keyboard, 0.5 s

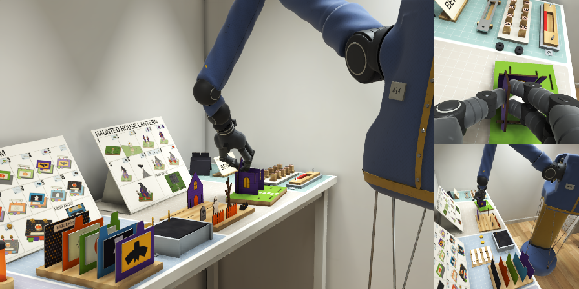R 81 450 2246, 29 77 56, 92 -7 -38, 0, tips 0 -11 176, 15 9 177, -15 9 178. Base. Camera 551, 0 17 99, 100 0 0

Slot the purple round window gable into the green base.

> z9 thumb 0 -13 3 index 0 12 2 middle 0 11 2
